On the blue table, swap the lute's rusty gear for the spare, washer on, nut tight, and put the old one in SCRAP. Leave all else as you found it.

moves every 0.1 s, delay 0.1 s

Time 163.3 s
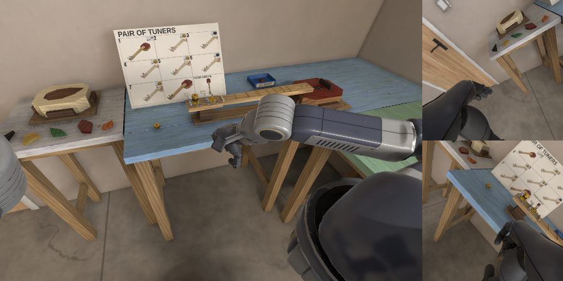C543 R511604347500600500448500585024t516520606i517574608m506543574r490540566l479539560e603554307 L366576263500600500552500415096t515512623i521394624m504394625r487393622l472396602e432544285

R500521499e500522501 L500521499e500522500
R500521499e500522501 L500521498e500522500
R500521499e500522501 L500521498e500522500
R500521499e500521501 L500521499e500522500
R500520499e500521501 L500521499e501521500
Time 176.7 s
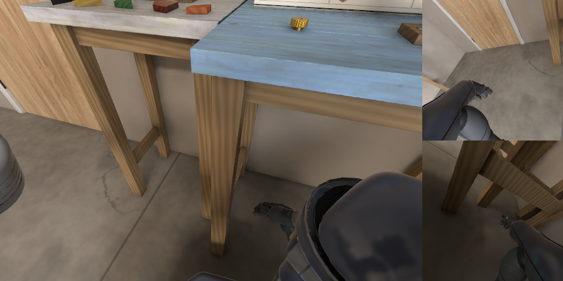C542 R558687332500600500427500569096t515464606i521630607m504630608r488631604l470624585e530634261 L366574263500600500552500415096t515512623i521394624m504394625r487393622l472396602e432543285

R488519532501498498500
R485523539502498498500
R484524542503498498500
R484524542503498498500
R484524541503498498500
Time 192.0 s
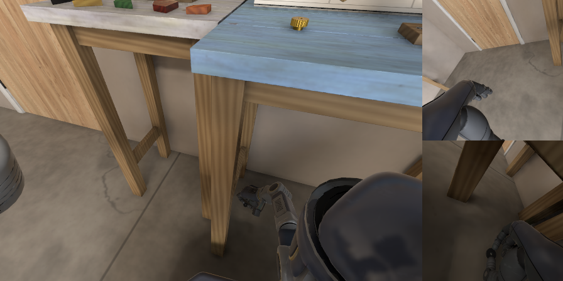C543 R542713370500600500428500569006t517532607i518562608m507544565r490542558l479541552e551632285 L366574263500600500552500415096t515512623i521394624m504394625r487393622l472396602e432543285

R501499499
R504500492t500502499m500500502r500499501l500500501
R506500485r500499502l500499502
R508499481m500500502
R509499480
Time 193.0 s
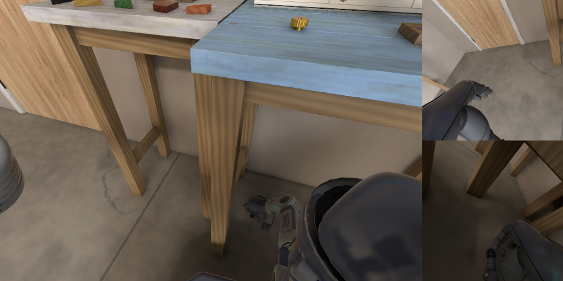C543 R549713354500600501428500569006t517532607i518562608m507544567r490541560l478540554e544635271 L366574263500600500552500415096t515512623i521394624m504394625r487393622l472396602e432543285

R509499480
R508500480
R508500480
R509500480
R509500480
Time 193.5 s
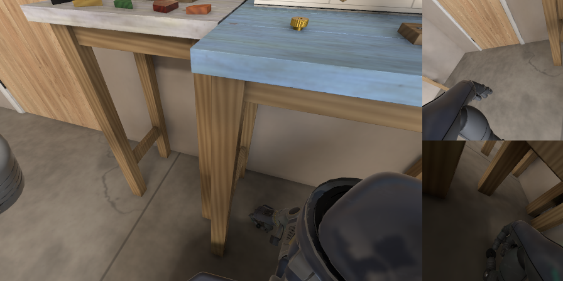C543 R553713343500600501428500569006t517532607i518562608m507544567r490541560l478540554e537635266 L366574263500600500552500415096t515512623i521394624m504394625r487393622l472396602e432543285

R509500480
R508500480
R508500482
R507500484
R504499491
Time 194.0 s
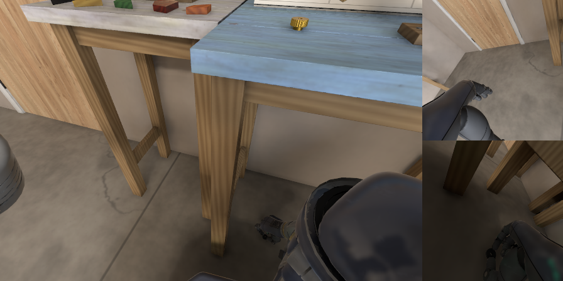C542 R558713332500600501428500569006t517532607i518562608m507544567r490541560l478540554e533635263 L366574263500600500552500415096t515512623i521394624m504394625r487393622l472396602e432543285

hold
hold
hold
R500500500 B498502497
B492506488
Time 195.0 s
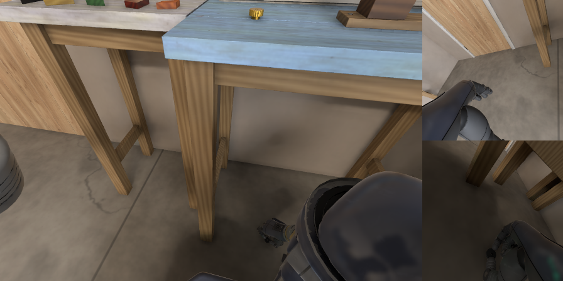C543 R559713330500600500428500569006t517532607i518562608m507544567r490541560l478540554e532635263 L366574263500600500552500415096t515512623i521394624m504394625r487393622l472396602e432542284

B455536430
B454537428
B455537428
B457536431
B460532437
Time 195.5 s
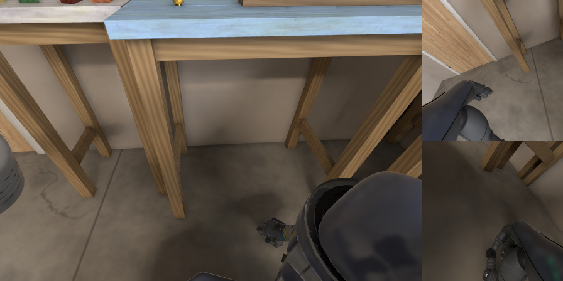C542 R559713331500600500428500569006t517532607i518562608m507544567r490541560l478540554e532635264 L366574263500600500552500415096t515512623i521394624m504394625r487393622l472396602e432543285

B465528445
B472522455
B479516467
B487510480
hold
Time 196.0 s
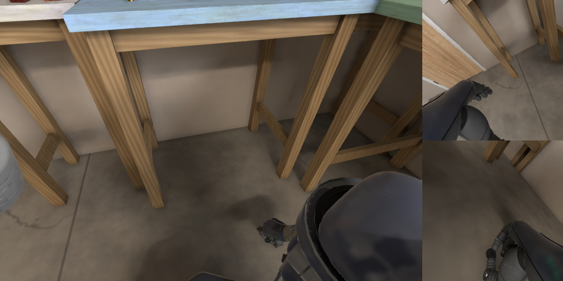C542 R559713331500600501428500569006t517532607i518562608m507544567r490541560l478540554e532635264 L366574263500600500552500415096t515512623i521394624m504394625r487393622l472396602e432543285

hold
hold
hold
hold
hold
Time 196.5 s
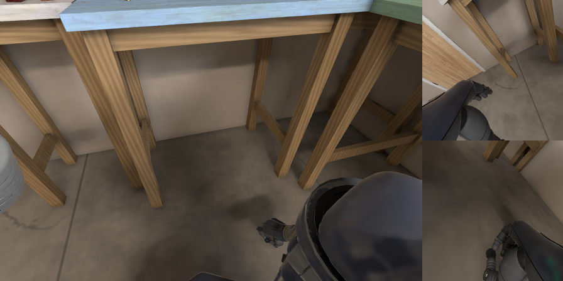C542 R559713331500600500428500569006t517532607i518562608m507544567r490541560l478540554e532635263 L366574263500600500552500415096t515512623i521394624m504394625r487393622l472396602e432543285

R499498500
R496490501500501500500
R492481503
R488471504500502500500
R485465505500503500500
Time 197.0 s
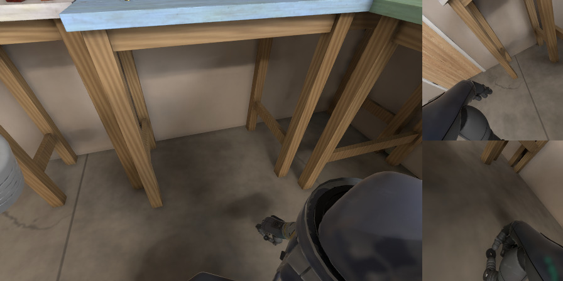C543 R555705332501600500429500571006t517532607i518562608m507544567r490541560l478540554e529634260 L366574263500600500552500415096t515512623i521394624m504394625r487393622l472396602e432543285

R484462505
R484462505500502501500
R484462506500503501500
R484462506500503501500
R484462505500503500500
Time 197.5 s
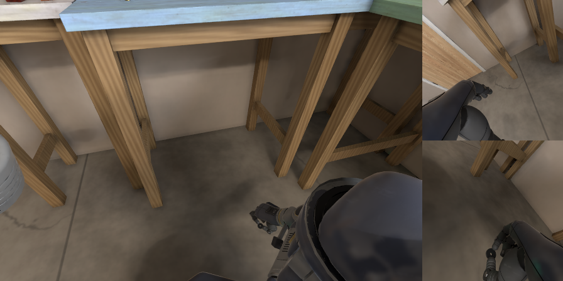C542 R546684335500600500433500574006t517532607i518562608m507544567r490541560l478540554e524632255 L366574263500600500552500415096t515512623i521394624m504394625r487393622l472396602e432543285

R484463505500503500500t500503498
R484463505500502501500e499500499
R484462506500502501500e501500501
R484462506500503500500e506501502
R484462505500503500500
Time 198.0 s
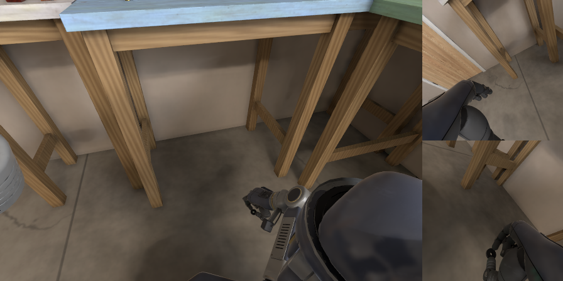C542 R537663338500600500437500578006t517532606i518562608m507544567r490541560l478540554e524632254 L366574263500600500552500415096t515512623i521394624m504394625r487393622l472396602e432543285

R484462505500502501500
R485462506500502501500
R484462505500503500500
R484462505500503500500
R484462506500502501500
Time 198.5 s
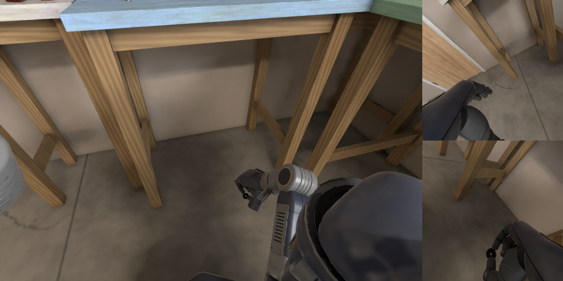C542 R528641341501600501441500581006t517532606i518562608m507544567r490541560l478540554e535635261 L366574263500600500552500415096t515512623i521394624m504394625r487393622l472396602e432543285

R484462505500502501500
R484462505500503501500
R484462505500503501500
R484462505500503501500e532488552
R484462505e528482556
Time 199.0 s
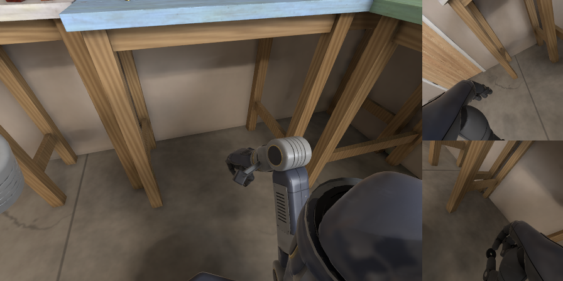C543 R519620344500600501445499584006t517532606i518562608m507544567r490541560l478540554e552632284 L366574263500600500552500415096t515512623i521394624m504394625r487393622l472396602e432543285

R484462505500502500500e518477556
R485464505500503500500e514472554
R488471504500502501500e517472543
R491480503499501501500e518475529
R496489502e511485514
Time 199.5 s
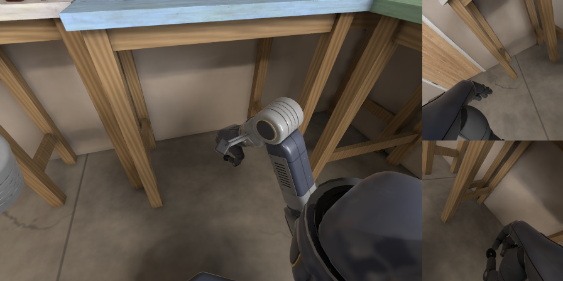C543 R512603346500600500448500586006t517532606i518562608m507544567r490541560l478540554e562618310 L366574263500600500552500415096t515512623i521394624m504394625r487393622l472396602e432543285

Re503496504
hold
hold
R500499499
R500497499 L500497499
R500493499e500494499 L500493499e500494500
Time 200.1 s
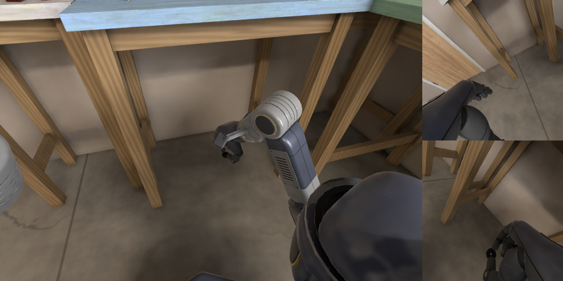C543 R512602347500600500448500586006t517532606i518562608m507544567r490541560l478540554e563616311 L366574263500600500552500415096t515512623i521394624m504394625r487393622l472396602e432542285

R500488500e500489498 L500488499e500488500
R500484500e500484498 L500484499e501484500
R500480499e500481500 L500481500e501482500
R500476499e500478503 L500477500e500479500
R500474499e500476505 L501475499e500478500
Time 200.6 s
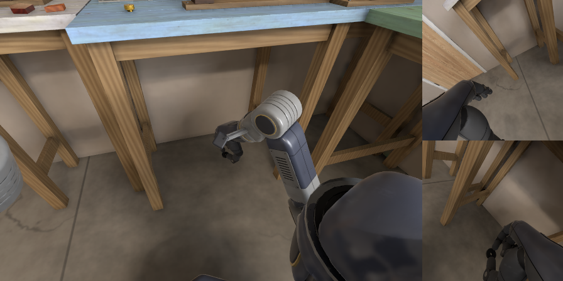C543 R512602346500600500448500586006t517532606i518562608m507544567r490541560l478540554e563615312 L366574263500600500552500415096t515512623i521394624m504394625r487393622l472396602e432541285

R500475500e500477503 L500476499e500479500
R500477500e500478501 L500477499e500479500
R500479499e500480500 L500478499e500479500
R501481499e500481498 L500480499e500480500
R500480499e500481499 L500480500e500481500
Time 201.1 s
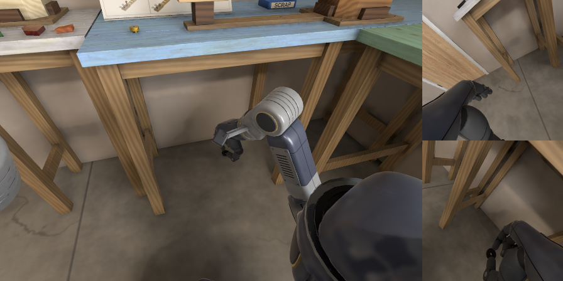C543 R512601346500600500448500586006t517532606i518562608m507544567r490541560l478540554e563614312 L366572263500600500552500415096t515512623i521394624m504394625r487393622l472396602e432541284

R500478500e500480501 L500479500e500480500
R500479500e500480500 L500480499e500480500
R500480499e500480499 L500480499e500480500
R500479499e500480500 L500479499e500480500
R500479499e500480500 L500479499e500480500
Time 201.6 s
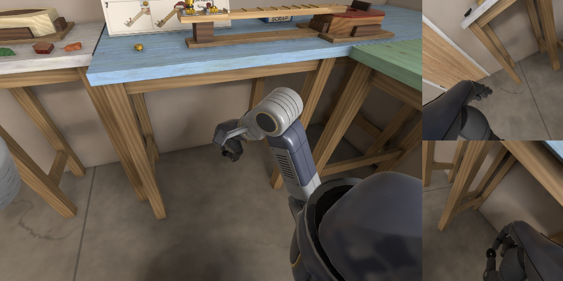C543 R512601346500600500448500586006t517532606i518562608m507544567r490541560l478540554e563614313 L366573263500600500552500415096t515512623i521394624m504394625r487393622l472396602e432541284

R500479499e500480500 L501479499e500480500
R501479499e500480500 L501479499e500480500
R501480500e500481499 L500481499e500481500
R500481500e500481498 L500481500e500481500
R500480499e500480499 L500480499e500480500
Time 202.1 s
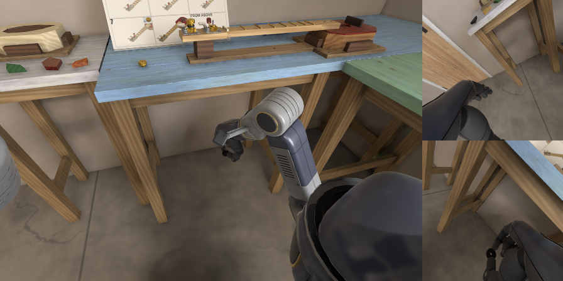C543 R512601347500600500448500586006t517532606i518562608m507544567r490541560l478540554e563614312 L366573263500600500552500415096t515512623i521394624m504394625r487393622l472396602e432541284

R500478499e500480501 L500479499e500480500
R500479499e499480501 L500479499e500481500
R500480499e499481500 L500480499e500481500
R500480499e500480500 L500480499e500481500
R500480499e500481499 L500481499e501481500
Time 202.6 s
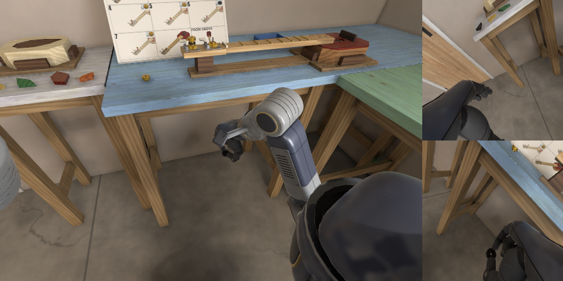C543 R512601346500600500448500586006t517532606i518562608m507544567r490541560l478540554e563614312 L366572263500600500552500415096t515512623i521394624m504394625r487393622l472396602e432541284

R500483500e500483496 L500484499e501482501
R500488500e500487493 L501488499e501485501
R500492499e500493495 L501492500e501491501
Re500497499
L500499499
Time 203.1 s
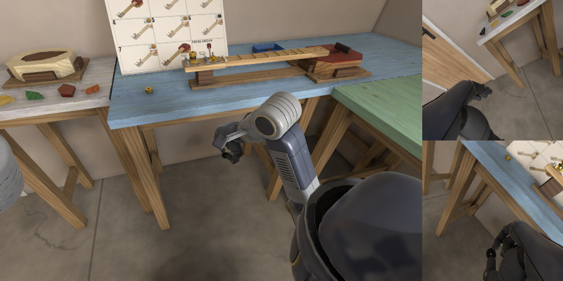C542 R512603347500600500448500586006t517532606i518562608m507544567r490541560l478540554e563617310 L366575263500600500552500415096t515512623i521394624m504394625r487393622l472396602e432543285

hold
hold
hold
hold
R501496499 L500497499
R501492499e500493501 L500492499e500493500
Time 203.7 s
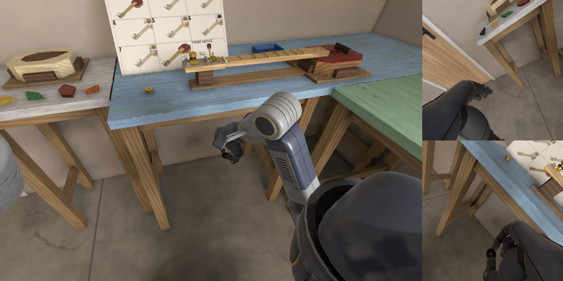C543 R512603346500600500448500586006t517532606i518562608m507544567r490541560l478540554e563617311 L366574263500600500552500415096t515512623i521394624m504394625r487393622l472396602e432543284

R500487500e500488499 L500487499e501487500
R500482500e500483498 L500483499e501483500
R500479499e500480500 L501480499e500481500
R500476499e500477503 L501476499e500479500
R500473499e500475506 L500473499e500477499
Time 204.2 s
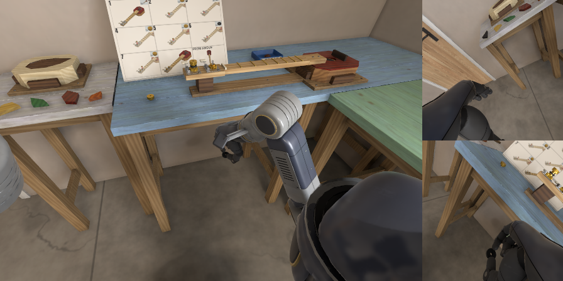C543 R512602346500600500448500586006t517532606i518562608m507544567r490541560l478540554e563615311 L366574263500600500552500415096t515512623i521394624m504394625r487393622l472396602e432541284

R500474499e499476505 L500474499e500478499
R500478499e499479501 L500478499e500480500
R500480499e500480499 L500480499e500480500
R500479499e500480500 L500479499e500480500
R500480499e500481499 L500480499e500480500
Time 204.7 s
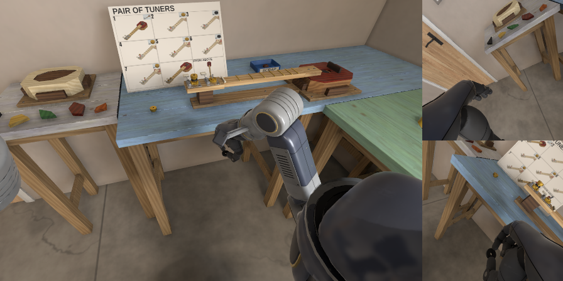C543 R512601346500600500448500586006t517532606i518562608m507544567r490541560l478540554e563614312 L366572263500600500552500415096t515512623i521394624m504394625r487393622l472396602e432541284

R500479499e500480500 L500480499e500480500
R501478499e500479501 L500479499e500480500
R501479499e500480500 L500479499e500481500
R500480499e500480500 L500479499e500480500
R500480499e500481499 L500481499e501481500
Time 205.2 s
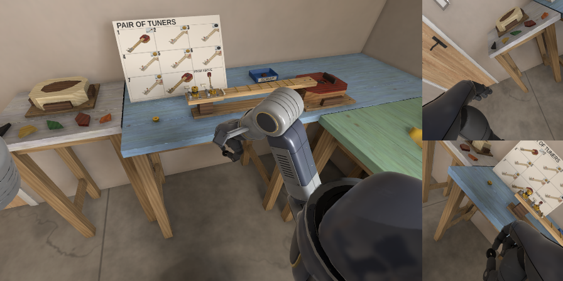C543 R512601346500600500448500586006t517532606i518562608m507544567r490541560l478540554e563614312 L366572263500600500552500415096t515512623i521394624m504394625r487393622l472396602e432541284

R500480499e500480499 L501480499e501481500
R500479499e500480500 L501480499e500480500
R500479499e500480500 L500480499e500480500
R500479499e500480500 L500479499e500480500
R500479499e500480500 L500479499e500480500
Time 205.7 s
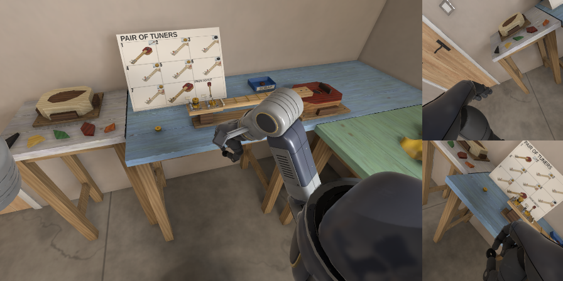C543 R512601346500600500448500586006t517532606i518562608m507544567r490541560l478540554e563614312 L366573263500600500552500415096t515512623i521394624m504394625r487393622l472396602e432541284

R500479499e500480500 L500480499e500480500
R500479499e500480500 L500479499e500480500
R501479499e500480500 L500478498e500480500
R501481499e500481499 L500481498e500481500
R500484499e499485495 L501485499e501483501
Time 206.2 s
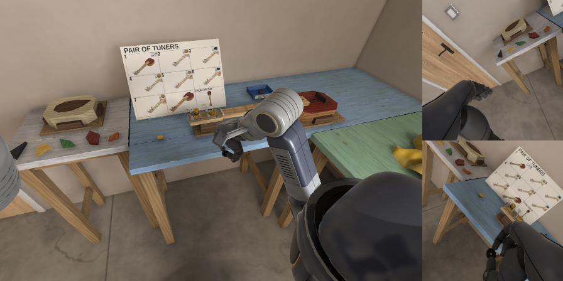C543 R512601346500600500448500586006t517532606i518562608m507544567r490541560l478540554e564615312 L366572263500600500552500415096t515512623i521394624m504394625r487393622l472396602e432541284

R500489499e499489494 L501490499e501488501
Re500495497 L500495499e501494501
R500498499
hold
hold
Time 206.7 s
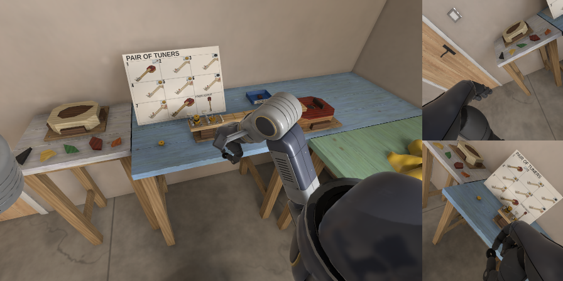C543 R512603346500600500448500586006t517532606i518562608m507544567r490541560l478540554e563617310 L366574263500600500552500415096t515512623i521394624m504394625r487393622l472396602e432542284

hold
B501499500
B507496500
B518490500
B529484499
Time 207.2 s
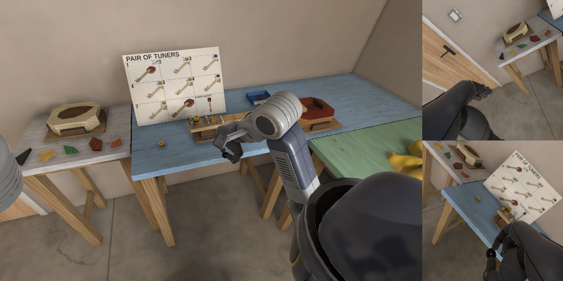C542 R512602347500600501448499586006t517532606i518562608m507544567r490541560l478540554e563617313 L366574264500600501552500415096t515512623i521394624m504394625r487393622l472396602e432543287

B538479499
B545475499
B550472499
B551471499
B550472499
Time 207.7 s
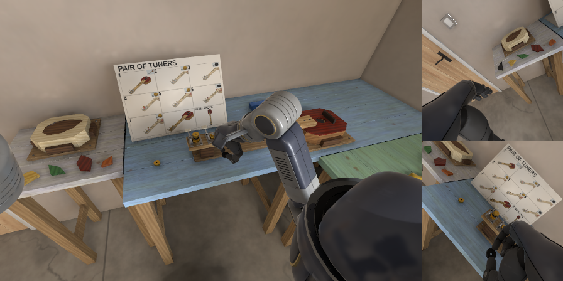C543 R512603347500600500448500586006t517532606i518562608m507544567r490541560l478540554e563617310 L366574263500600500552500415096t515512623i521394624m504394625r487393622l472396602e432542284

B546475499
B539478499
B530483499
B519489499
B508496500
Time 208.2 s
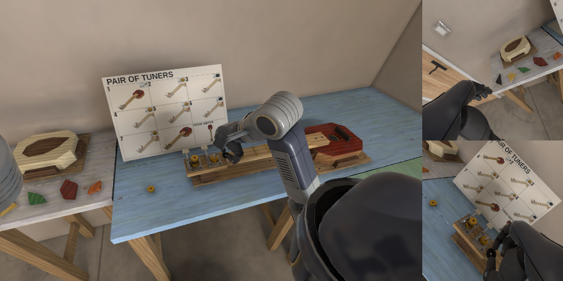C543 R512603345500600500448500586006t517532606i518562608m507544567r490541560l478540554e563617309 L366574262500600499552499415096t515512623i521394624m504394625r487393622l472396602e432542283

hold
hold
Rt500502500i501496498
hold
hold
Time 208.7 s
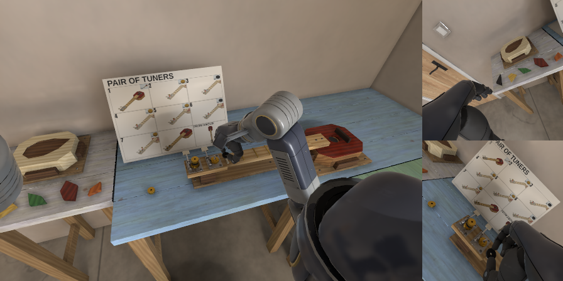C542 R512602347500600500448500586006t517531607i518561608m507544567r490541560l478540554e563617311 L366574263500600500552500415096t515512623i521394624m504394625r487393622l472396602e432542285

hold
Rt500504498i500498498
hold
hold
hold
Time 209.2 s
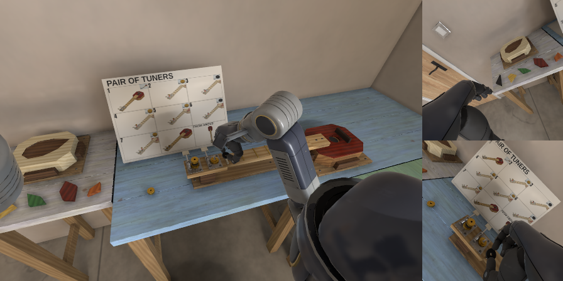C543 R512602346500600500448500586006t517531607i518561607m507544567r490541560l478540554e563617311 L366574263500600500552500415096t515512623i521394624m504394625r487393622l472396602e432542284

Re512493501
R500499499e526485502
Re532480503
Re533477502
Re533473501
